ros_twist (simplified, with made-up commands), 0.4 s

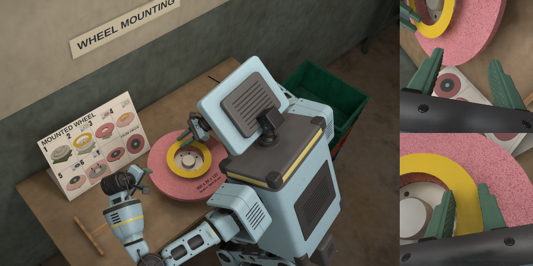R 471 38 123, 40 65 -65, 86 -51 3, 29. L 441 300 200, -3 -69 -72, 2 72 -69, 55. Base. Camera -183 931 1733, 31 -49 -81, -79 -61 6

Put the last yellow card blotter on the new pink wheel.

right_twist: {linear: {x: -0.002, y: 0.013, z: -0.007}, angular: {x: 0.00, y: 0.00, z: 0.00}}
right_gripper: {position: 0.026}
left_twist: {linear: {x: 0.000, y: 0.000, z: 0.000}, angular: {x: 0.00, y: 0.00, z: 0.00}}
left_gripper: {position: 0.055}
cmd_vel: {linear: {x: 0.000, y: 0.000}, angular: {z: 0.000}}
